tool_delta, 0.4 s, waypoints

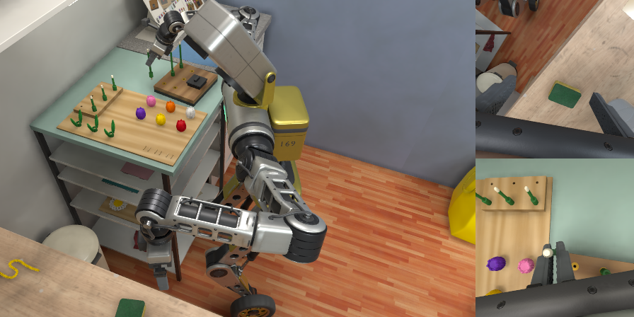R -297 905 1318, -52 85 6, 12 0 99, 7. L -129 847 447, 0 100 0, 11 0 -99, 110. Base. Camera 1056, 4 74 67, 100 -5 0

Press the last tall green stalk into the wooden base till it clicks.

R453527501499500501493 L500500500 B500500500
